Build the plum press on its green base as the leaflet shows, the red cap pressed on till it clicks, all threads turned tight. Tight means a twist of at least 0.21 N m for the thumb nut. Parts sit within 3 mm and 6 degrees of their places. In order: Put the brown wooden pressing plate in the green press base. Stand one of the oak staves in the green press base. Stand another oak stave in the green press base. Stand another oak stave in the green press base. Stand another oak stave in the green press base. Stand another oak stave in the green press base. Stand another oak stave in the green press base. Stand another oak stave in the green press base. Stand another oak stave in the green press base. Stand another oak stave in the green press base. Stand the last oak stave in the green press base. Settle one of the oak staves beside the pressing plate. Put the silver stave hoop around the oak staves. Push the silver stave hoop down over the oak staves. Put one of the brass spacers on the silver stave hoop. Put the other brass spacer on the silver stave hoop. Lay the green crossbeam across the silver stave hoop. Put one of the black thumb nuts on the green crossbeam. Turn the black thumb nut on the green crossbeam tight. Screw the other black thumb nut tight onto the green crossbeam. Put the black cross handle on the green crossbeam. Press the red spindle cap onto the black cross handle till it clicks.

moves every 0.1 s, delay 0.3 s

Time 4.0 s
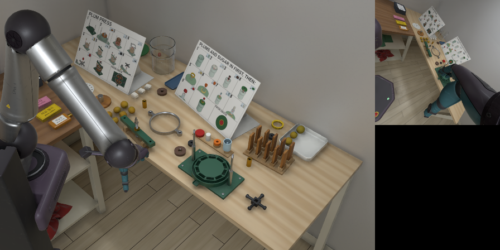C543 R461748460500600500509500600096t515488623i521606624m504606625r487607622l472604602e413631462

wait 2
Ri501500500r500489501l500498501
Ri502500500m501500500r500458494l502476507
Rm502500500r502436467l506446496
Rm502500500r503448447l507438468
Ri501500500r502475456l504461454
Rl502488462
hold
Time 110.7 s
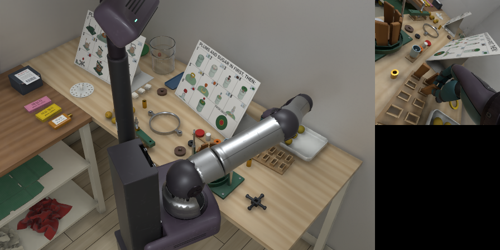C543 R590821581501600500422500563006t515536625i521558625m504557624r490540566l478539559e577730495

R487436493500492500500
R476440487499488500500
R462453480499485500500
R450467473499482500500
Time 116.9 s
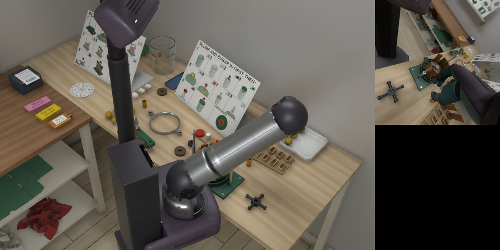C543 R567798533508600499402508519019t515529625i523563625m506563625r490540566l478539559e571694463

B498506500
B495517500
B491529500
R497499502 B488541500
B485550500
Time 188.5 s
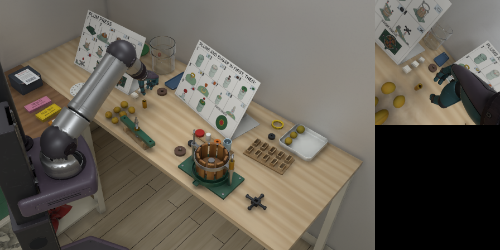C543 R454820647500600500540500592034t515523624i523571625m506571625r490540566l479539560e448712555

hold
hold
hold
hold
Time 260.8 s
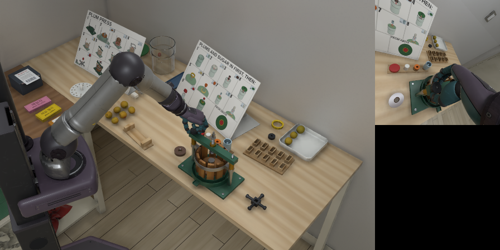C543 R511801561500600500599500515027t515525625i524567625m506567626r490540566l479539560e460683500

Rt503533488i498485495m499485494l501500497
Rt503531488r500500497
R499500499500505500500i498485495m499485494r500500497l501501497
R500499499500510500500m500485494
R500499499500514500500r500500497
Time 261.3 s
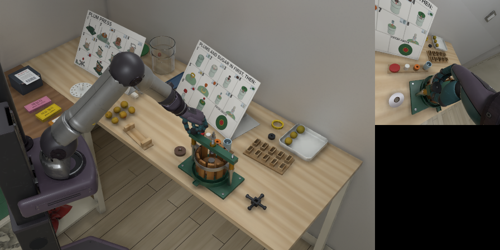C543 R511801561500600500599500515023t515528624i524566625m505566625r490540563l479539557e460683500

R500499499500516500500r500500497l500500498e504505508
R499499499500517500500
R499500499500518500500t507530488r500501497l500500498
R499500499500518500500
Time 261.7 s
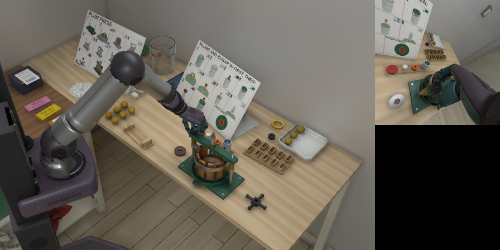C543 R511801562500600500600500503023t513528624i524566625m506567625r490540560l479540554e461684502

R500500498500518500500
R500500498500518500500t511530488i497487496m499483493r499501499l500501499
R499500497500518500500
R499500497500518500500t514531488r499501499
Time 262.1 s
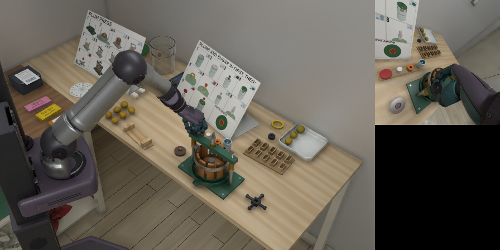C543 R511801562500600500599500484022t509529624i525565625m506568625r491541557l479540552e462686505

R499500497500518501500t516531488r500502499l500501499
R499500496500518501500
R499500497500518501500t519531488
R499499499500518500500
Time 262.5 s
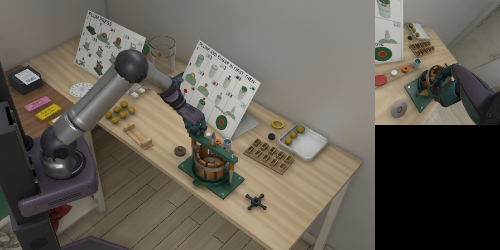C543 R511801562500600500594500467022t506529623i525564625m506568625r490542556l478541551e462687509

R499499499500518500500t518531487i497485495m500486494
R500499500500518500500
R500499500500518500500t520531487i496485495
R500499500500519500500
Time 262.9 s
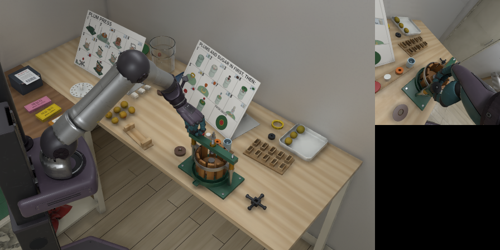C543 R511801561500600500587500450021t507529623i525565625m505565625r490543556l478542550e463689512

R499500498500518500500
R499500498500513500500
Rt516531487m499483493
hold
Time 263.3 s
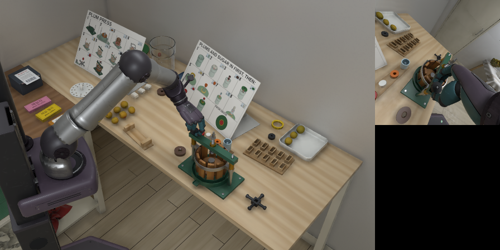C543 R511801562500600500576500435023t512529624i525565625m506567625r490543556l478542550e464692515

hold
hold
Rt508516495i498492497m500491497
Rt499500500i500499500m500499500
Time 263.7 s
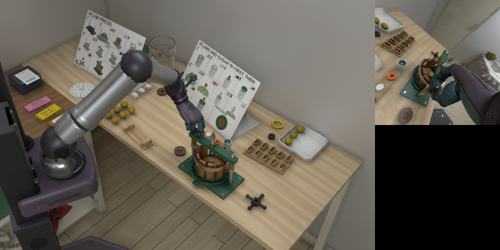C543 R511801562500600500573500431023t514529624i525566625m505567625r490543556l478542550e464692516

Rt500498500i500502500m500502500
Rt501496500i500504500m500504500
Rt502489500i500511500m500511500r500499502l500499501
Rt503487500i500513500m501512500r500497503l501498505
Rt502492500i499513500m501511500r500498506l500499504
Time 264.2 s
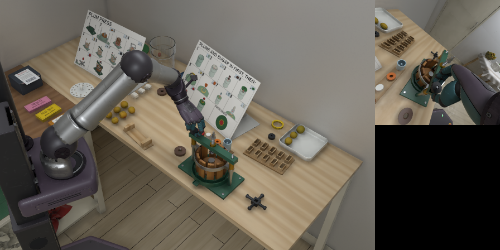C543 R511801562500600500572500431028t512526624i525568625m505569625r490543556l478542550e465692516

Rt501498500i498509500m502507500r500499504l501498504
Ri499501500m501505500l500499504
Ri499497500m501503500r500500502l501499504
R500493498i500495500r500500502l500501503
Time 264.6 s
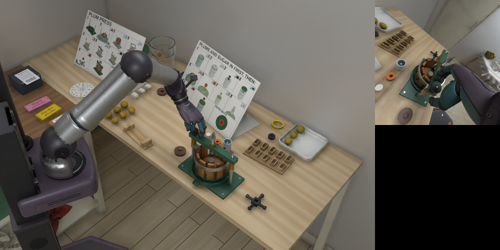C543 R511801562500600500572500430052t515515624i524582625m506581625r490541561l478540555e465693516

R500481498500499500500i500496500m500500501r500500502l500500502
R500474499500494500500i500497500m500496500r500500502l500500501
R499476499500487500500m500494500r500500502
R499483499500480500500r500500502
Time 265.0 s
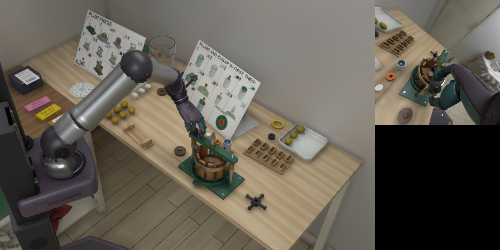C543 R511800561500600500572500430051t515516624i524579625m507584625r490541563l478539559e464692515

R499489499501476500500
R500491498501475500500
R499491499500474500500m499499500
R499491499500474500500
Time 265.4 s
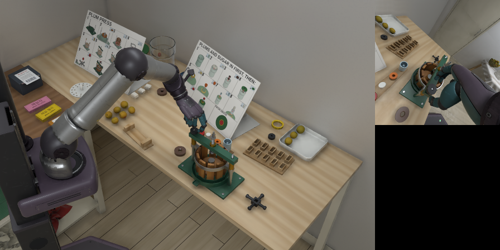C543 R511793561500600500583500444047t515516624i524577625m507578625r490540566l478539559e461686510

R499492499500474500500
R499492499500474500500
R500491498500474500500
R500491498501474500500
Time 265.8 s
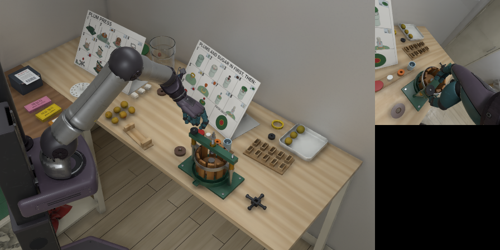C543 R511791562500600500595500469046t515516624i524577625m506577625r490541566l478539559e458682505

R499491498501474500500
R499492499501478500500
hold
hold
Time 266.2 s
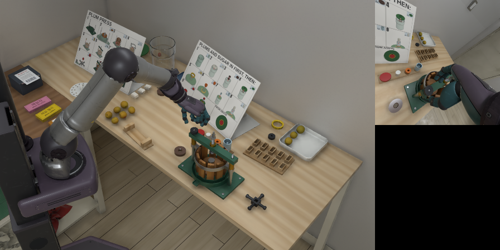C543 R511789561500600500600500493046t515516624i524577625m506577625r490541566l478539559e456680500

hold
hold
hold
B501500500
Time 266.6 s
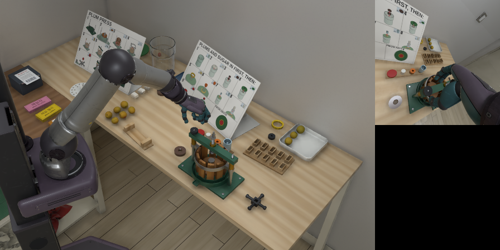C543 R511787561500600500600500509046t515516624i524577625m506577625r490541566l478539559e454678495

B508501500
B520504500
B534506500
B546508500
B554510500
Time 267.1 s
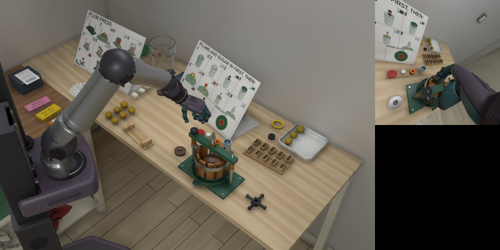C543 R513787563500600501600500509046t515516624i524577625m506577625r490541566l478539559e457678497

B558511500
B557511500
B553510500
B546508500
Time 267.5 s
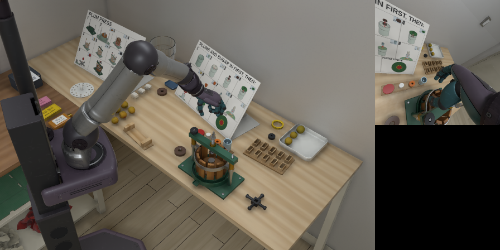C543 R532787576500600500600500509046t515516624i524577625m506577625r490541566l478539559e475678510

B536506500
B523504500
hold
hold
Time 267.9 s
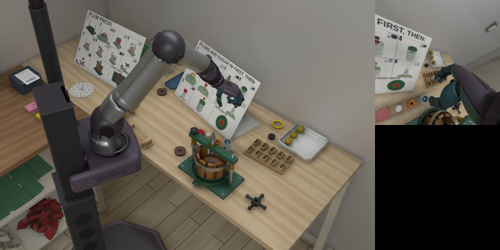C543 R549788589499600500600501509046t515516624i524577625m506577625r490541566l478539559e491678522

hold
hold
hold
hold
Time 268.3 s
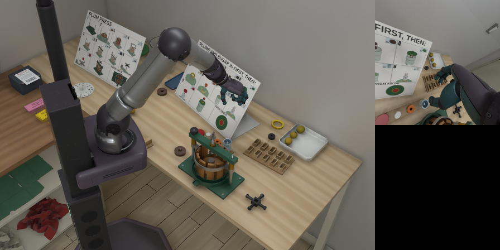C543 R549787589500600500600500509046t515516624i524577625m506577625r490541566l478539559e493678523

hold
hold
R511507500503495496500
R523514502506489492500
R532521503508484489500
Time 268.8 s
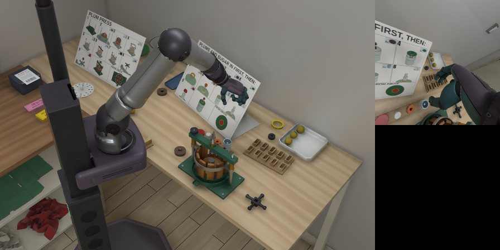C543 R550787590500600500600500509046t515516624i524577625m506577625r490541566l478539559e493678523

R535524503508482488500
R538527504506480489500
R541529505504479490500
R545530506501478494500
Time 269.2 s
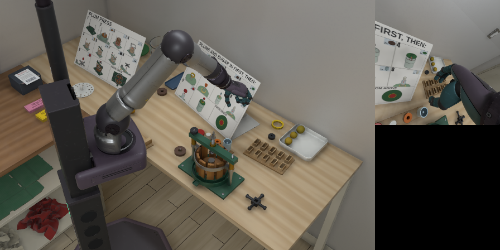C543 R558792591507600506598492520046t515516624i524577625m506577625r490541566l478539559e498682523

R547531506498478497500
R547530506494479501500
R545529506493479503500
R545526508492479505500
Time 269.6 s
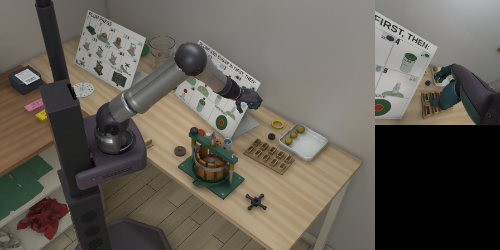C543 R571801593514598512590482540046t515516624i524577625m506577625r490541566l478539559e509693521

R545526508492479506500e504533573
R544530509493479505500e512548559
R541539508493479505500e521564537
R532551505495481504500e527572518
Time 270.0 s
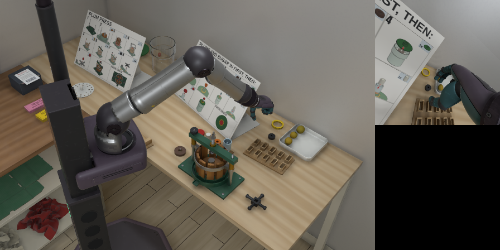C543 R585811595507600507579490561046t515516624i524577625m506577625r490541566l478539559e511700540

R523559503497483503500e526574506
R513554501499488501500
R506543499
R502526499
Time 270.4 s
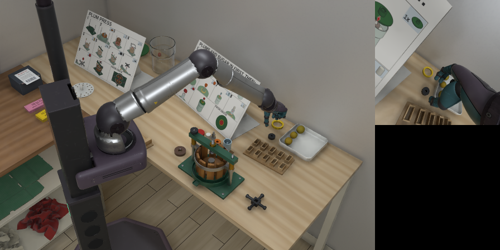C543 R597824598500600501564499577046t515516624i524577625m506577625r490541566l478539559e518720549

hold
hold
hold
hold
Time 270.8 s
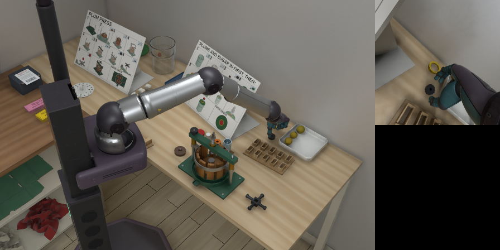C543 R600837598500600500557500582046t515516624i524577625m506577625r490541566l478539559e522731548

R498509501
R498517502
R498521502499500500500
R499517501
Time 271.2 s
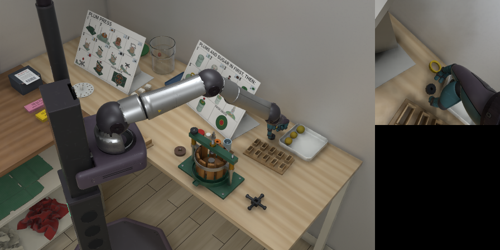C543 R600838598500600500558500582046t515516624i524577625m506577625r490541566l478539559e522732548

hold
R499504499
hold
hold
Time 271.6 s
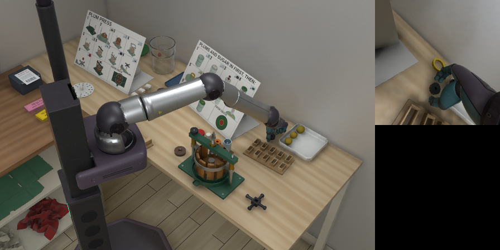C543 R600844598500600500557501582046t515516624i524577625m506577625r490541566l478539559e522737549

hold
hold
hold
R498499499
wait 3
Rt500505500i500495500m500495500
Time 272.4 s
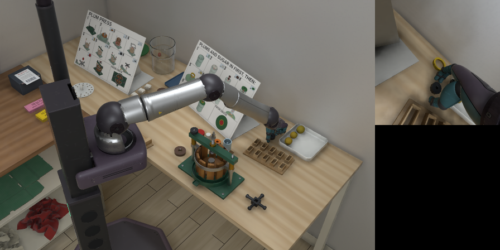C543 R600845598500600499557500582046t515516624i524577625m506577625r490541566l478539559e522737549

hold
Ri500495500
Rt500504500i500496500m500495500
Rt500504500i500496500
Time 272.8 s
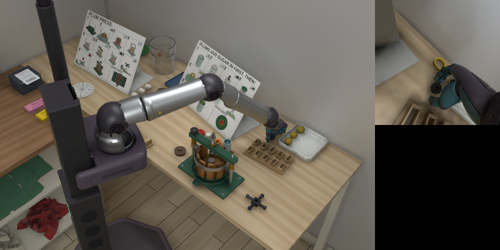C543 R599844598500600500558500582042t515518624i524575625m506575625r490541566l478539559e522737549

Rt500504500i500496500m500495500
Rt500504500i500496500m500495500
Rt500504500i500496500
Rt500499500i500496500m501500500
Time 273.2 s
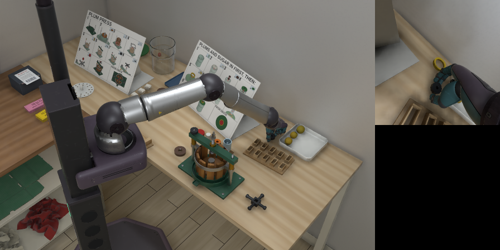C543 R599844598500600500558500582030t515524624i524569625m506569625r490541566l478539559e522737549

Rt500499500i500498500
Rt500509498i500497499m500496498r500500499
Rt501518495i499495498m499492497r500500497l501500497
Rt501514497i499496499m499494498
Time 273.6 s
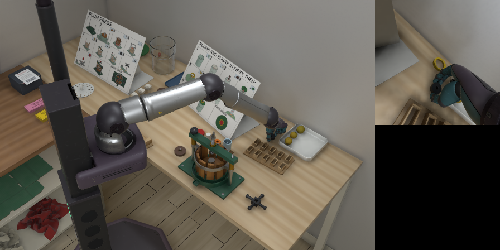C543 R599844598500600500558500582028t515523625i524565625m507567625r490541566l478539559e522737549

Rt501514497i499494499m500493498r500500497
R499496499t501514497i499493498m500492498r500500497l501501497
R498482498500499500500
R496466495500498500500r500500497
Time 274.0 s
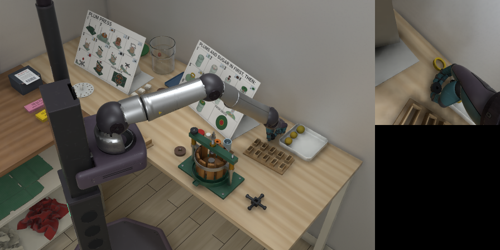C543 R599844598500600499558500582025t515527624i524566625m506567625r490540563l479539557e522737549

R490453485501494500500r500500497l500500498
R481450474500491500500
R473454463500487500500
R466459456500486500500t501517495i499493498m500492497r499501498l500501498e491448461
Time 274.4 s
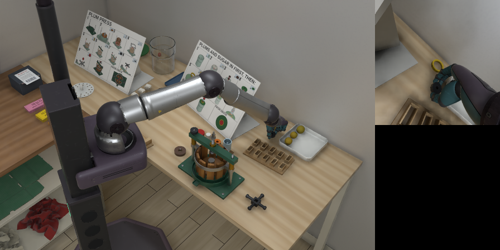C543 R598837597500600500556500583024t515526624i524565625m506566625r490540559l479540554e522730547

R463465452500484500500t502519495i499492498m500491497e489453458
R461468449500484500500t502521494i499491498m500490496e487457458
R460470449500484501500r500501499l500501499e485460459
R460471448500484501500i498490497r500502499e483463461
